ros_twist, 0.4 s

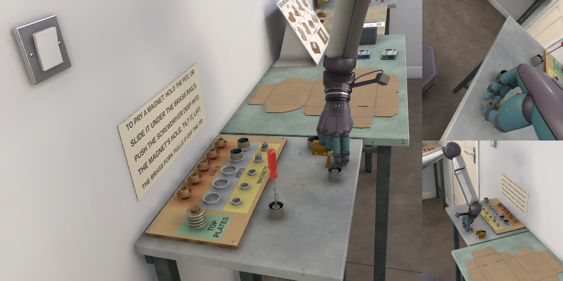R 428 -148 11, -1 0 -100, -9 100 0, 7, tips 15 37 123, 24 60 124, 6 59 124, -10 40 59, -21 40 53. Base. Camera 242 773 554, 46 -77 -44, -88 -44 -15

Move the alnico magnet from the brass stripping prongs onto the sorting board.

twist: {linear: {x: -0.016, y: 0.001, z: 0.074}, angular: {x: 0.00, y: 0.00, z: -0.06}}
gripper: {position: 0.000}
thumb: {thumb_x: 0.000, thumb_y: 0.000, thumb_z: 0.000}
index: {index_x: 0.001, index_y: 0.003, index_z: 0.001}
middle: {middle_x: 0.000, middle_y: 0.000, middle_z: 0.000}
ring: {ring_x: 0.000, ring_y: 0.002, ring_z: -0.004}
little: {little_x: -0.001, little_y: 0.002, little_z: -0.002}
cmd_vel: {linear: {x: 0.000, y: 0.000}, angular: {z: 0.000}}
